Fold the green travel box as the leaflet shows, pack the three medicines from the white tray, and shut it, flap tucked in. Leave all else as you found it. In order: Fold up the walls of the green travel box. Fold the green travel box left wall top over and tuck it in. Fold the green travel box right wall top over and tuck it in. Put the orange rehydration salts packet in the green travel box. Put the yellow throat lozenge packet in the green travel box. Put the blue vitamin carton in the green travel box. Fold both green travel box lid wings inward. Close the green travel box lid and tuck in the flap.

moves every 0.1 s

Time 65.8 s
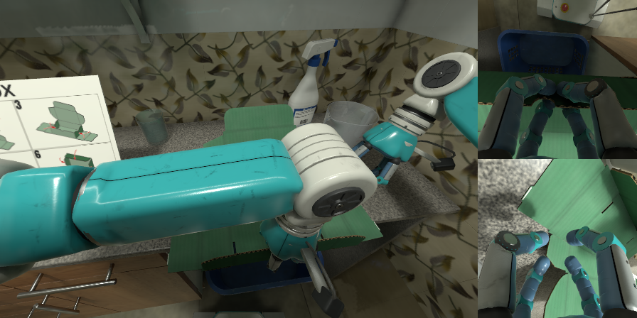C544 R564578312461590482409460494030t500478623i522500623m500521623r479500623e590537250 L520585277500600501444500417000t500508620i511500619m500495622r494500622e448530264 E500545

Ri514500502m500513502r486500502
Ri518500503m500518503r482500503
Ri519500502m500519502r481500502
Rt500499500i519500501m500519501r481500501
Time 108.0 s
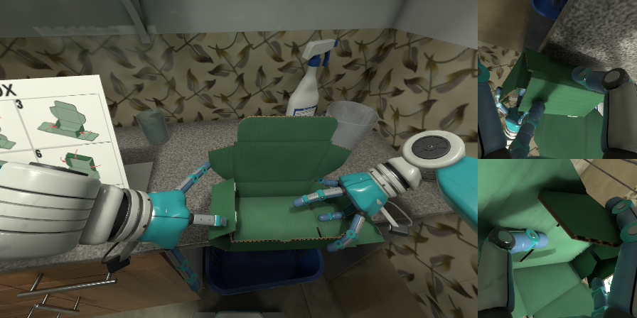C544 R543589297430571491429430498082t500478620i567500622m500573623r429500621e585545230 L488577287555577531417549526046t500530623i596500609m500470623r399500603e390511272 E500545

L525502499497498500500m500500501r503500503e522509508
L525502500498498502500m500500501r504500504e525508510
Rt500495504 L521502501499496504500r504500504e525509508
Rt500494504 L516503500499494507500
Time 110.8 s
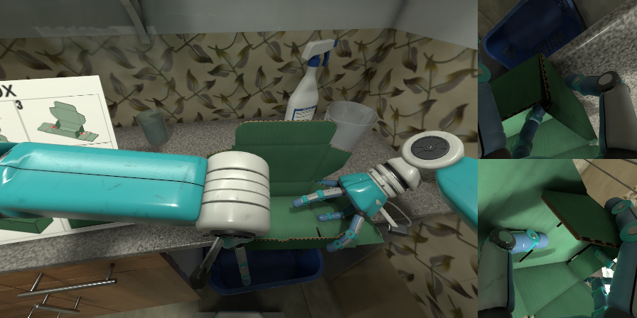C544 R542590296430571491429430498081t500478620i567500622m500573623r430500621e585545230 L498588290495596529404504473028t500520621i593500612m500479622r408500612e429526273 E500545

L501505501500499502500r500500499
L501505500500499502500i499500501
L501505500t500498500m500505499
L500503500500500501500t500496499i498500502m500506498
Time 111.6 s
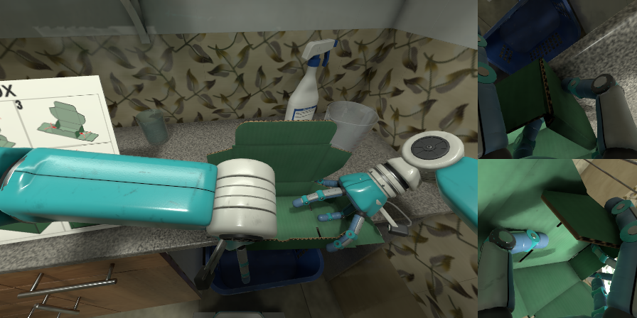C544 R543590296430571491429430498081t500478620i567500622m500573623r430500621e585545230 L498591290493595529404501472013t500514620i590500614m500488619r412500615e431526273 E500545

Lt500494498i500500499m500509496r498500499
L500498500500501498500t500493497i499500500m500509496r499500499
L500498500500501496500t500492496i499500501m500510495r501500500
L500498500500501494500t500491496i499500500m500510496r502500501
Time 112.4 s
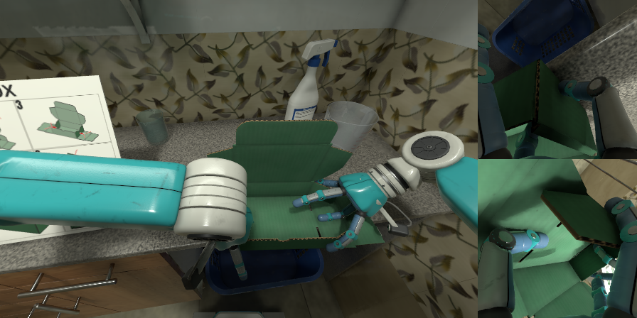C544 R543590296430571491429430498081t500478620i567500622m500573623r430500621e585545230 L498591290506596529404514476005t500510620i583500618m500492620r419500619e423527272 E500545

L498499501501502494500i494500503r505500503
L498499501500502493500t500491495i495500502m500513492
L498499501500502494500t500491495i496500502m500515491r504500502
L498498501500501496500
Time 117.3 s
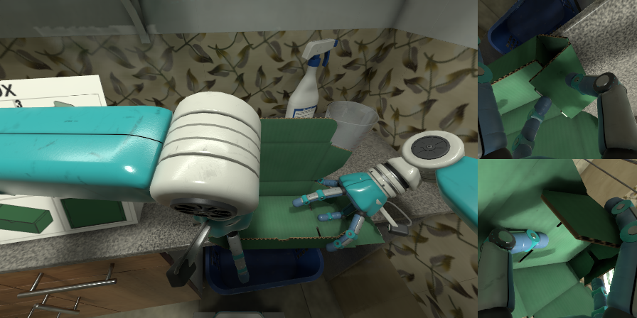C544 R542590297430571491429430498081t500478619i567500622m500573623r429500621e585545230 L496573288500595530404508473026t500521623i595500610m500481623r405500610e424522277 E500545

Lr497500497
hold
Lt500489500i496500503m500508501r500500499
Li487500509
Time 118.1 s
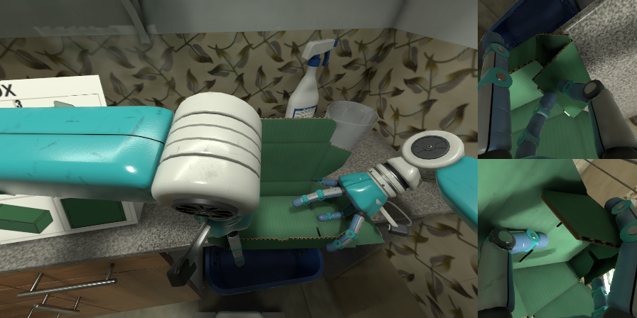C544 R542590297430571491429430498081t500478619i567500622m500573623r429500621e585545230 L496573288499595531404508473006t500510623i571500625m500490623r411500613e424522277 E500545

Li481500507r517500510
Li480500505r518500509
Li480500504r519500507
Li480500502m500499500r519500506
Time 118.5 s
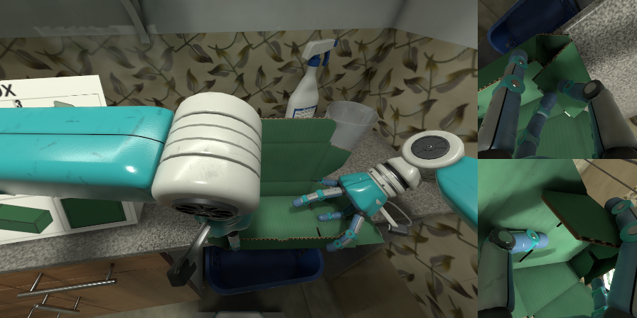C544 R542590297430571491429430498081t500478619i567500622m500573623r429500621e585545230 L496573288499595530404508473006t500510623i551500631m500491623r429500623e424522277 E500545

Li480500501r519500505
Li480500500r519500503
Li480500499r519500502
Rt500492504 L500500501500499500500i480500497r519500500
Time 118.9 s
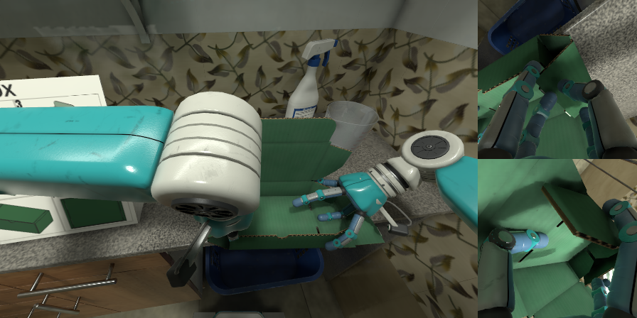C544 R542590297430571491429430498081t500478620i565500623m500573623r429500621e585545230 L496573288499595530404508473006t500510623i532500632m500490623r454500628e424522277 E500545

Rt500490505i495500501 L501500503498495499500i481500497r519500499
Rt500488505 L502500506495489498500r517500499
Rt500484505 L504501507492486498500i486500497m500499501r515500499e506502499
Rt500479505 L504501507492485497500i489500497m500498502r514500498
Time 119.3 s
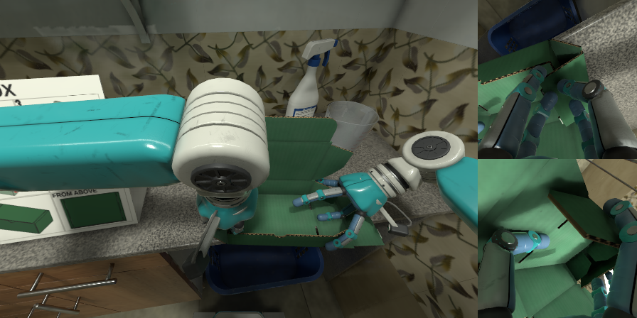C544 R543590297430571491429430499079t500480620i566500623m500573623r429500621e585545230 L497574290497598521410507457005t500510623i525500632m500491622r473500627e426523276 E500545

Rt500475504 L504500508492485497500m500497503r514500497
L504500507492485497500m500495504r514500497
L505501507492485497500m500493504r511500497
L504501508492486497500
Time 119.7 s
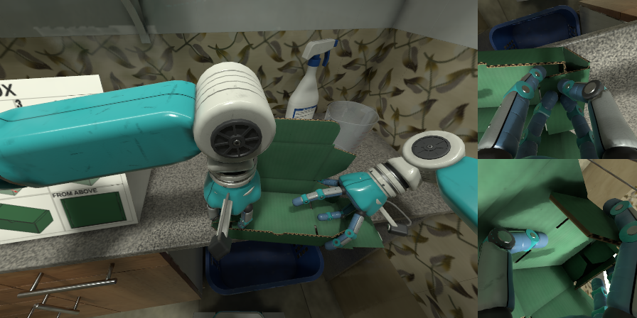C544 R542589297430571492429430499082t500478620i566500623m500573623r428500621e585545230 L499575292498600509422504438006t500510623i526500631m500491624r487500624e428525274 E500545

L504501508493487497500
L504502507494488498500m500500499
L503505505496492499500m500500498
L501507504498496499500m500498498
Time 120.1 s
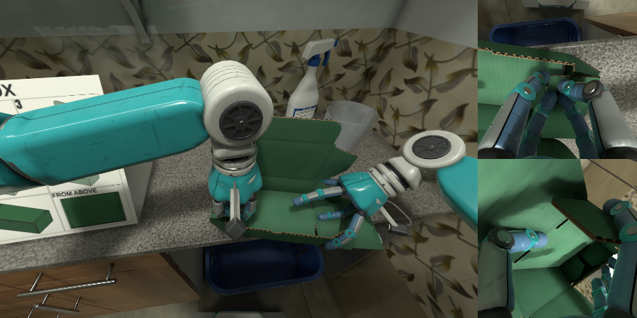C544 R542589297430571492429430499082t500477619i565500623m500573623r427500620e584545230 L500577293500600501431500428005t500510623i519500630m500491622r489500623e430526273 E500545

L501508501m500497498
L500510500t500501500i494500498m500497500
L499510501i493500498m500500501r501500501
Rt500495504 L498508501t500504502i491500497r500500502
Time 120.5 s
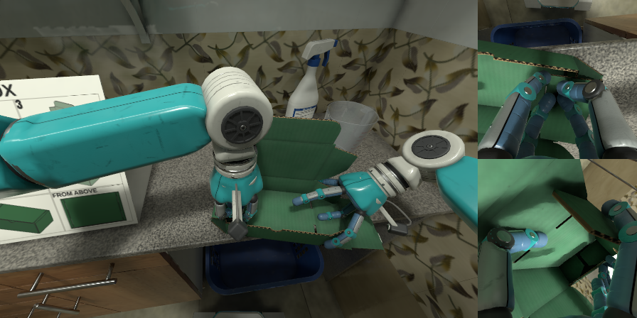C544 R542589297430571492429430499082t500477620i564500623m500573623r427500620e584545230 L500578294500600500431500427007t500509622i519500630m500488622r491500622e431527273 E500545

Rt500494504 Lt500505503m500502501
Rt500493505 Lt500506504i490500497m500502501r498500503
Rt500489505i497500501
Rt500485504 L497508500
Rt500481504 L497509500
L497510500
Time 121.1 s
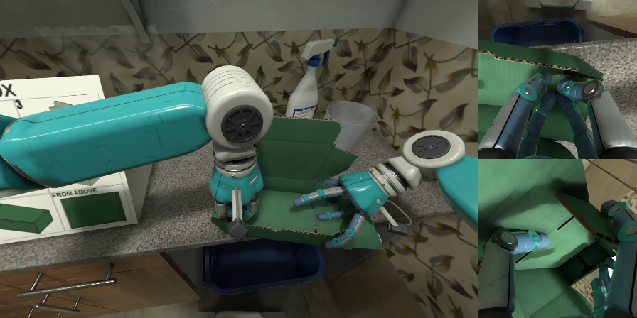C544 R543590297430571491429430498080t500479620i563500623m500573623r427500620e585545230 L501578294500600501431501427006t500509623i518500630m500490624r492500623e431526273 E500545

hold
Lt500502500m500501499r496500500
Li490500497r494500500
Lt500504500i490500496m500501498r492500500
L498507499t500504502r491500501
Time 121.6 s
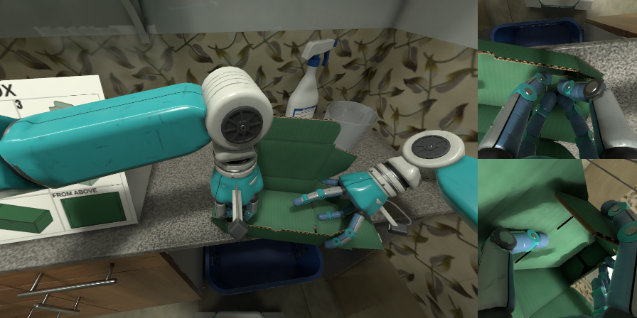C544 R543589297430571491429430498081t500479620i563500623m500573623r427500620e585545230 L501578294500600501431501427006t500510622i518500630m500490623r490500622e431527273 E500545

L500505498500499501500t500504503r491500502
L501504496500497500500t500505505m500500501r492500504
L500504493500495500500
L500505491499495500500t500502502i492500497r508500500
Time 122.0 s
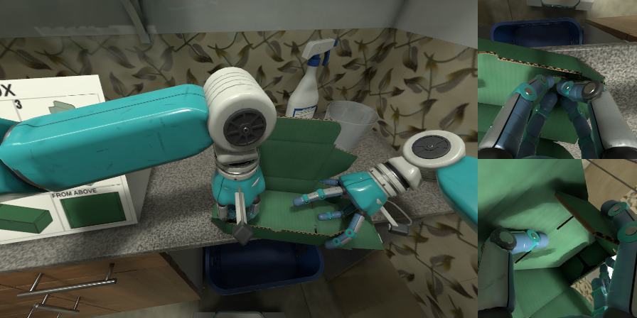C544 R543589297430571491429430498081t500479620i563500623m500573623r427500620e585545230 L501578293500600501434501424005t500508623i513500627m500490623r485500623e431527272 E500545

L500506489499495500500t500504502i493500497r508500500
L500506488499495500500t500505501i494500497
L500505488499495501500t500508501r508500499
L500505488499494501500t500505501r505500500
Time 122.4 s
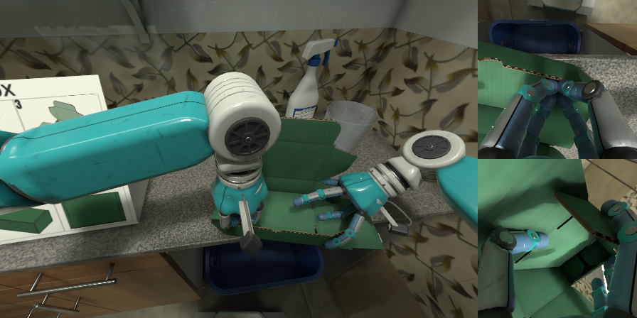C544 R543589297430571491429430498081t500479620i564500623m500573623r427500620e585545230 L502578289500600501440501420006t500510623i507500625m500490623r493500622e432529270 E500545

L501505488499494500500t500505501i497500499r502500501
Rt500493503 L501505488499495500500t500499501r495500501
Rt500491504 L502505488499496500500t500499502r492500500
Rt500488503 L501498490499497500500t500497502m500501500
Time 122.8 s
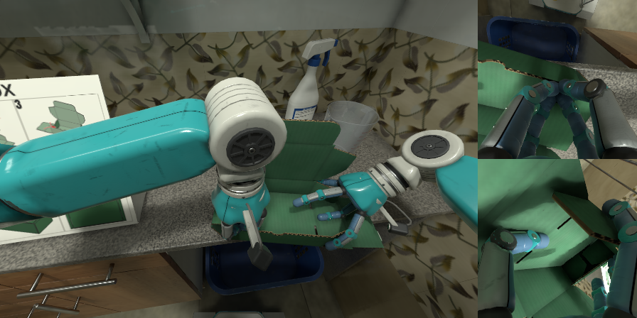C544 R543589297430571490429430497080t500479620i565500623m500573623r428500621e585545230 L502578286500600502446501416007t500510622i505500624m500489623r494500623e432531267 E500545

Rt500484504i495500501 L501489493m500502500r494500501
Rt500480504i494500502r510500503 L500483497500502499500t500499500r499500501
Rt500477504i493500502 L499482500502506499500t500500499m500501500r501500501
L497486501504510498500t500501499r502500500
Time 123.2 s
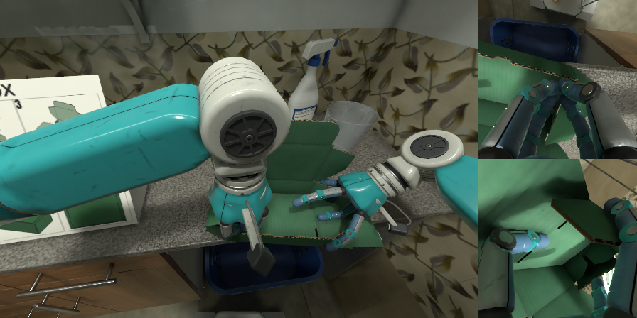C544 R542590297430571490429430497080t500479619i566500623m500573623r428500621e585545230 L502573284501600502446502416006t500509624i506500625m500490624r488500623e431530268 E500545

L496490501506514496500r502500500
L496492501507516496500
L496493502507516496500
L496493502507516496500
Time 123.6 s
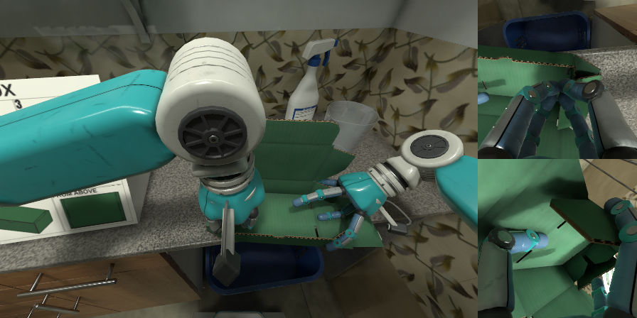C544 R542589297430571490429430497081t500478619i567500623m500573623r428500621e585545230 L500569285509599511428514432007t500510624i506500624m500490624r490500624e425528270 E500545

L495493501507516496500
L494493501507515496500
L493494501508515496500
L490496501508516497500
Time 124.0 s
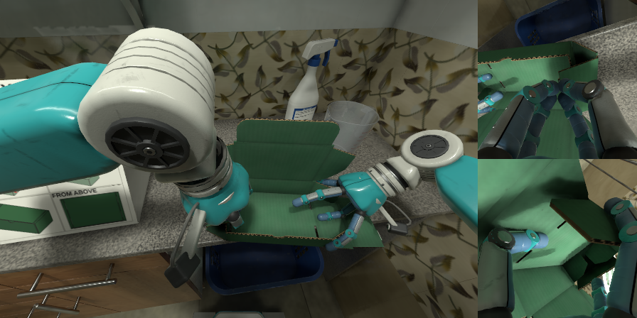C544 R542589297430571490429430497081t500478619i567500623m500573623r428500621e585545230 L498566286519596519415526454007t500511624i506500624m500490624r490500623e416525272 E500545

L487498500509515498500e474490502
L485499499509515498500
L484499499509515498500
L484499499509515498500
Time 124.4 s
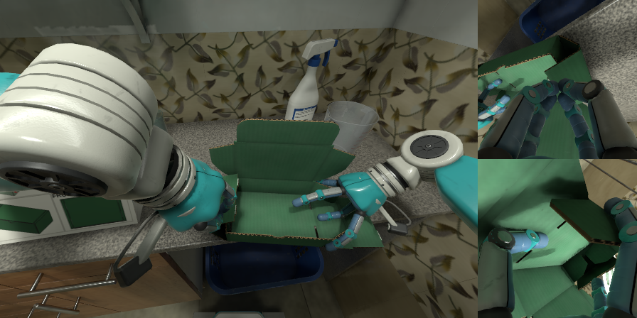C544 R542590297430571490429430497081t500478619i567500623m500573623r428500621e585545230 L491565286527592527408533479007t500511624i506500624m500490624r490500623e405521272 E500545

L484499499510515498500
L484500499509515497500
L484500499509515498500
L484499499510515498500
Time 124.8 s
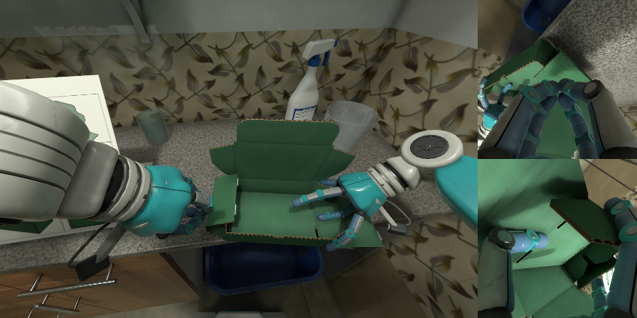C544 R542590297430571490429430497081t500478619i567500623m500573623r428500621e585545230 L485566286536588531407538502007t500511624i506500624m500490624r490500623e392516269 E500545

L484499499509515498500
L489499500506510498500
hold
hold
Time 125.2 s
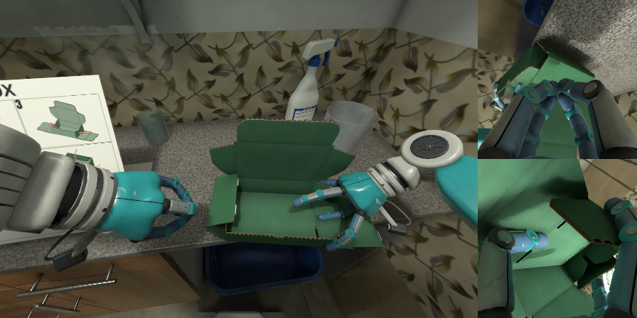C544 R542590297430571490429430497081t500478619i567500623m500573623r428500621e585545230 L480565286545583534411539523007t500511624i506500624m500490624r490500623e384512266 E500545

hold
Rt500493504i498500501
Rt500491505i496500501
Rt500489506i493500501
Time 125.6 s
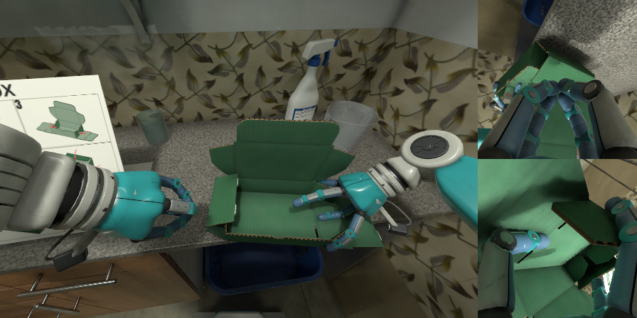C544 R543590297430571490429430498080t500479620i567500623m500573623r428500621e585545230 L480565286545583534411539523007t500511624i506500624m500490624r490500623e384512266 E500545

Rt500485506i490500502
Rt500481505i488500502
Rt500477504i487500502
hold
hold
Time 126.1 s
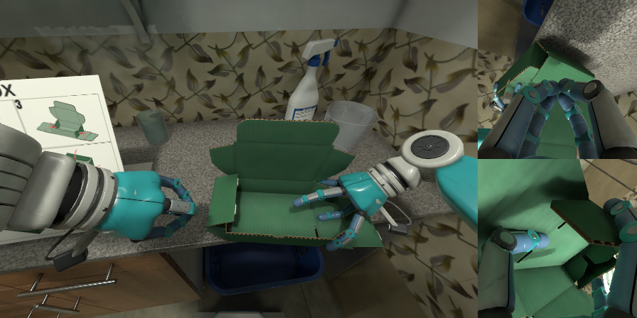C544 R543590297430571490429430497080t500479620i566500623m500573623r428500621e585545230 L480565286545583534411539523007t500511624i506500624m500490624r490500623e384512266 E500545

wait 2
Rt500491504i490500501
Rt500489504
Rt500486504
Rt500482505
Rt500479505
Rt500475504
hold
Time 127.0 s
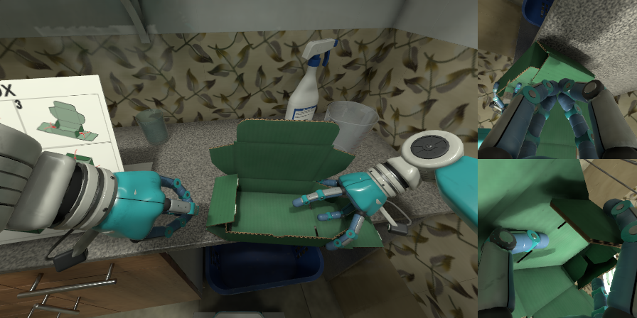C544 R542590297430571491429430497081t500479619i565500622m500573623r428500621e585545230 L480565286545583534411539523007t500511624i506500624m500490624r490500623e384512266 E500545

hold
hold
hold
L500507514498497494500t500505499i533500507m500494499r461500506
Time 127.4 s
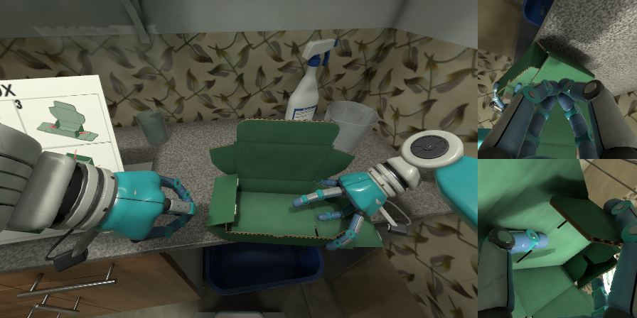C544 R542590297430571491429430497081t500478619i566500622m500573623r428500621e585545230 L480566286546582534411540522008t500511624i506500625m500490624r489500624e384512266 E500545

L499514526497495489500t500514499i577500494m500486499r414500485
L499510519498497492500t500519500i585500484m500481500
L500502506500499497500i565500478r450500483
Lt500508500i531500483r483500489
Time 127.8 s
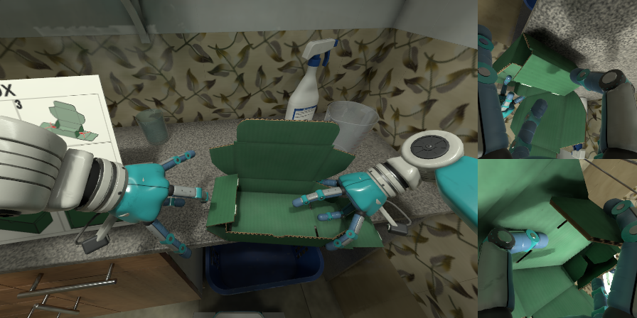C544 R542590297430571491429430497081t500478619i566500622m500573623r428500621e585545230 L480570293552578534415549517042t500528623i588500615m500473623r410500614e382512264 E500545

Li512500491r493500494
Li505500495r494500495
hold
hold
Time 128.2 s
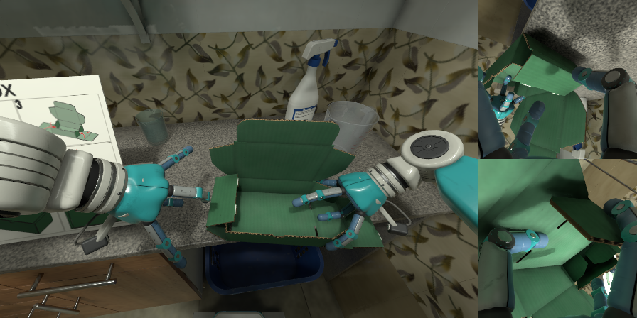C544 R542590297430571491429430497081t500478619i566500622m500573623r428500621e585545230 L480569293552578534415549517046t500530623i595500609m500470624r404500609e382512264 E500545

hold
Li501500500
Li500500501
hold
Li499500501
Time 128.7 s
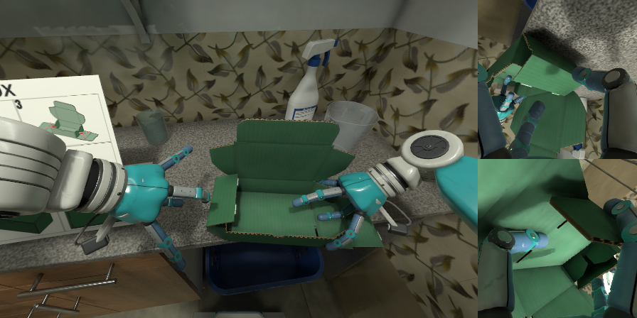C544 R542590297430571491429430497081t500478619i566500622m500573623r428500621e585545230 L480569293552578534415549517046t500530623i596500608m500470624r404500608e382512264 E500545

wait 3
L501498499
hold
L500499500
hold
hold
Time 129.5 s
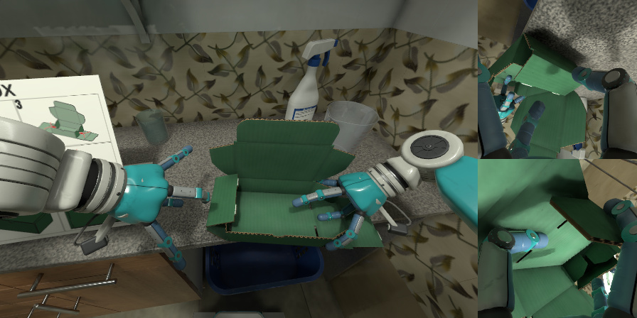C544 R542590297430571491429430497081t500478619i566500622m500573623r428500621e585545230 L480569293552578534415549517046t500530623i596500609m500470624r404500608e382512264 E500545

L504507498500500498500
L508515496500500496500
L512515496500500496500
L514511497500500497500
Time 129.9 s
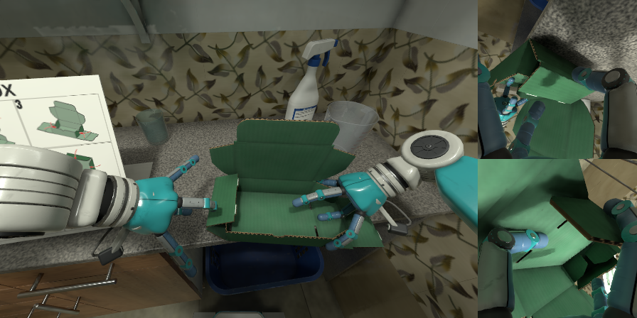C544 R542590297430571491429430497081t500478619i566500622m500573623r428500621e585545230 L484575291556576534417553517046t500530623i596500609m500470624r404500608e384516261 E500545

L516507498500500498500
L518505498501500499500
L519504498501499501500
L519503499500498502500
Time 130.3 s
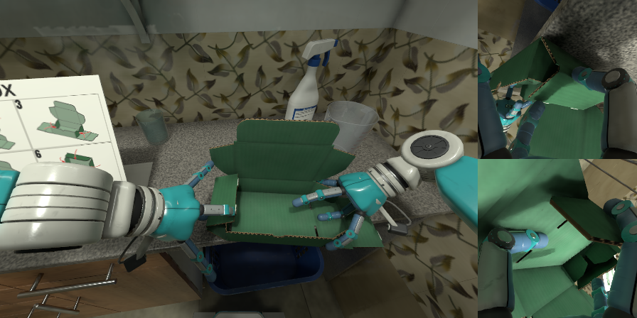C544 R542590297430571491429430497081t500478619i566500622m500573623r428500621e585545230 L492578290556575535417553517046t500530623i596500609m500470624r404500608e390522261 E500545

L518503500500497503500
L517503500500496505500
L514504500499494508500
L509504500499492511500t500499500
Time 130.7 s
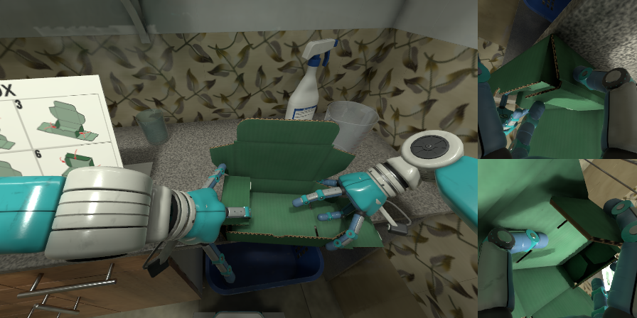C544 R542590297430571491429430497081t500478619i566500622m500573623r428500621e585545230 L498580290545580539411545510047t500531623i596500609m500470624r404500608e400527262 E500545

L506504500500490514500
L505505500500490515500t500498500
L505505499500490514500
L503504499500489514500e531505504
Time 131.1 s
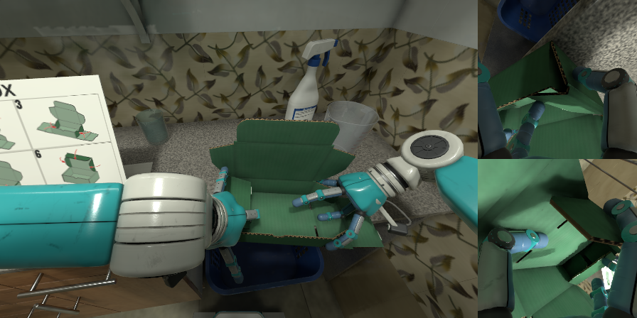C544 R542590297430571491429430497081t500478619i566500622m500573623r428500621e585545230 L499582290524587544404528498046t500530623i596500609m500470624r404500608e413531263 E500545

L502505500499489513500m500500499
L500507501498491511500
L496511502494494507500
L493513503491496504500t500501500m500501500
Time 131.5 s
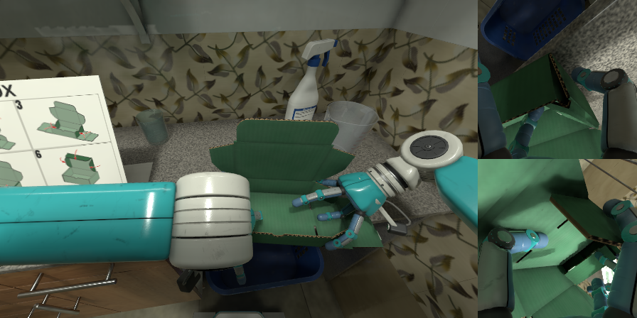C544 R542590297430571491429430497081t500478619i565500622m500573623r428500621e584545230 L498586291504592540402511483047t500529623i596500609m500468623r404500608e423533264 E500545

L494509502493498502500m500502500
Lm500504500
hold
L497504501m500505501
Lt500495500m500500501
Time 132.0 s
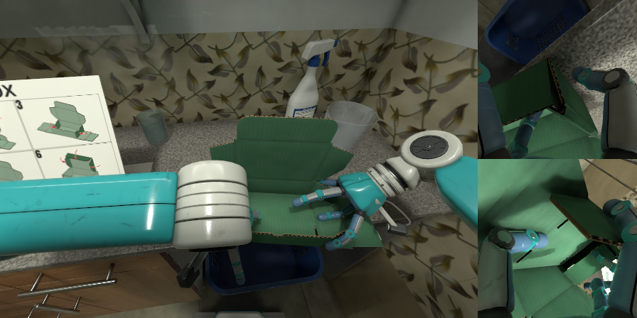C544 R542590297430571491429430498081t500478619i565500622m500573623r428500621e584545230 L497587291504593536402511482049t500530623i596500609m500467623r404500608e423533264 E500545

L498503501m500499501
L498502501t500494500
L500501501t500494500
Lt500494500
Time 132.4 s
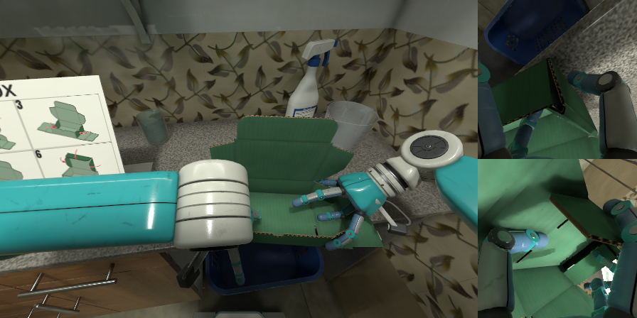C544 R542590297430571491429430498081t500478619i565500622m500573623r428500621e585545230 L497587291503593536402510482042t500523623i596500609m500467623r404500608e423532265 E500545

L500500500t500494500
Lt500494500
Lt500495500
L500501501t500494500
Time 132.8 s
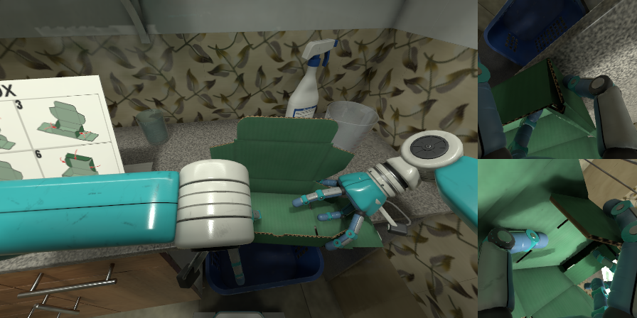C544 R542590297430571491429430498081t500478619i565500622m500573623r428500621e585545230 L497586290503593536402510482037t500517624i596500609m500466623r404500608e424532265 E500545

Lt500495498m500506499
Lt500494497i499500501m500510498r502500501
Lt500495496i498500502r503500502
Lt500494496i497500502m500511497r503500503
Lt500493496i497500503m500512497r504500503
Lt500492496m500513497r504500503
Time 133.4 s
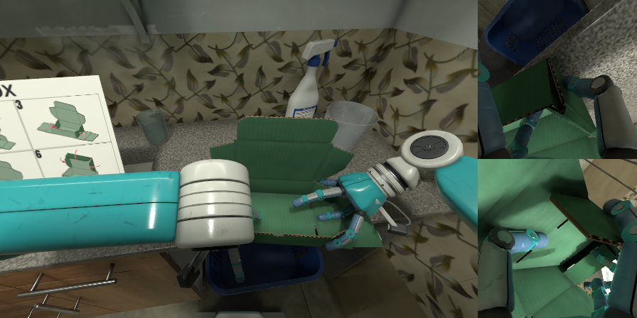C544 R542590297430571491429430498081t500478619i565500622m500573623r428500621e585545230 L497587291503593536402510482036t500516623i593500611m500467623r407500611e424532265 E500545

Lt500491496i496500503m500514497r505500504
Lt500490495m500515496r505500503
Lm500517495r504500503
Lt500489494i496500502m500518494r504500503
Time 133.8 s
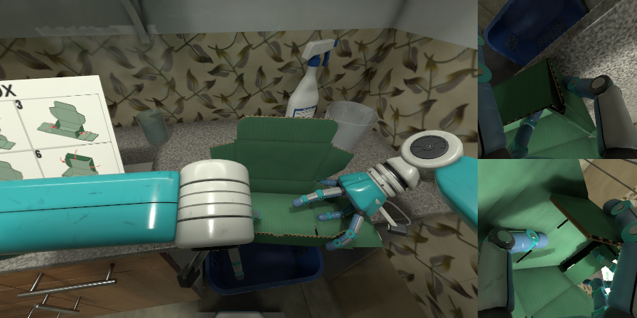C544 R542590297430571491429430498081t500478619i565500622m500573623r428500621e585545230 L497587291503593536402510482035t500516623i589500614m500467623r413500615e424532265 E500545

L500500500t500488494i496500503m500519494r503500502
L501500497500498501500t500487493i495500503m500521493r503500502
L501500494500496501500
L502500491500495500500t500486493i497500502m500523492r502500501
